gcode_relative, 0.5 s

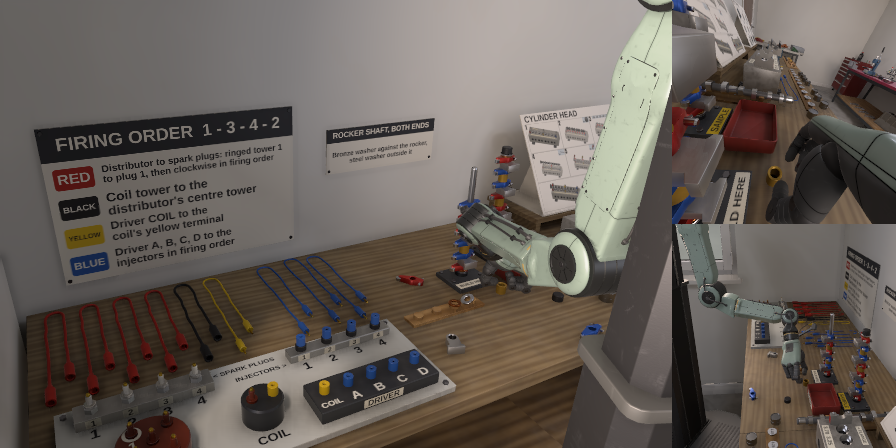R 562 -48 827, 35 1 -94, 2 -100 0, 20, tips 22 29 129, 23 84 130, 8 52 89, -13 48 79. Base. Camera -559 438 1501, 91 -6 -41, -6 -100 2

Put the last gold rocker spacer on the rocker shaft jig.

G91 G1 X12.5 Y-0.1 Z-20.7 A0.0 B0.0 C0.0 S11.1
M100 (thumb) -0.1 5.1 0.0
M100 (index) 0.8 -8.0 0.0
